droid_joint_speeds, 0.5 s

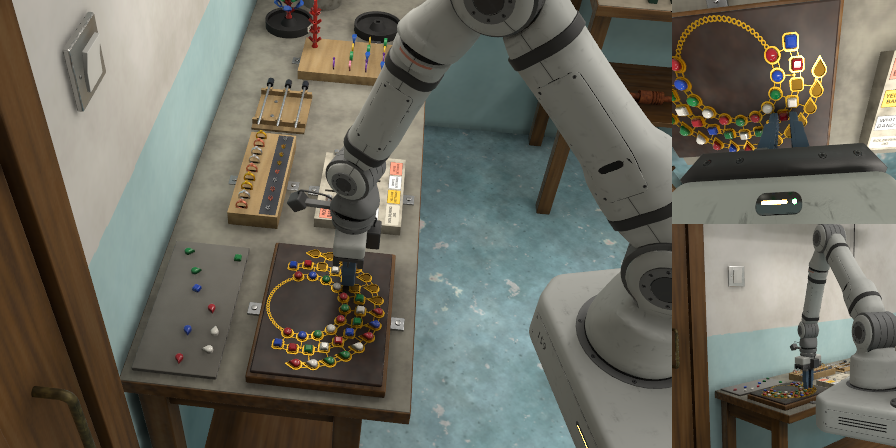R joints 37 39 122 0 19 -22, 410 -262 41, 0 0 -100, -26 -96 0, 15. Torso joints 562. Base. Camera 597 565 995, -14 -70 -70, -99 16 3

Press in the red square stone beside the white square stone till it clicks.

[-0.01, -0.03, -0.02, 0.00, 0.05, 0.01, 0.86, 0.000, 0.000, 0.000, 0.000]
